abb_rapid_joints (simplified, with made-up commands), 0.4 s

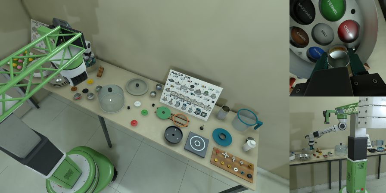R joints -73 72 94 63 -76 -78 -55, 790 345 871, 0 0 -100, 89 -45 0, 52. Torso joints 485. Base. Camera -126 -640 1977, 57 24 -79, 43 -90 4
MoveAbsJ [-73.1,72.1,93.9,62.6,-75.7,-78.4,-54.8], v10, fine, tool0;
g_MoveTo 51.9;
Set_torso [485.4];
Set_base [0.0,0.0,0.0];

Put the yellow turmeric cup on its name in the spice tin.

MoveAbsJ [-72.9,71.3,94.0,61.8,-75.1,-77.9,-54.5], v30, fine, tool0;
g_MoveTo 66.9;
Set_base [0.3,0.1,0.0];
